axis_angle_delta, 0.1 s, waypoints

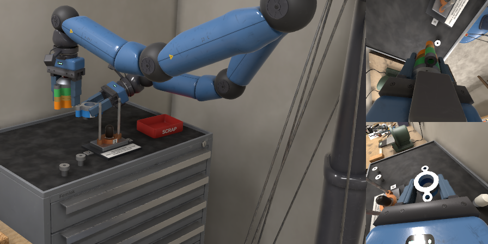R 686 -247 88, 67 61 -42, 68 -73 1, 54. L 667 -16 193, 0 -1 -100, -96 27 0, 55. Base. Camera 46 1407 705, 18 -92 -35, -97 -22 6

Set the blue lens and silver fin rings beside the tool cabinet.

right position: 0.8 -0.9 -2.3; rotation: -0.23 0.25 0.94 1.3; gripper: 4.5
left position: 0.0 0.0 0.0; gripper: 4.6
base: 0.0 0.0 0.0
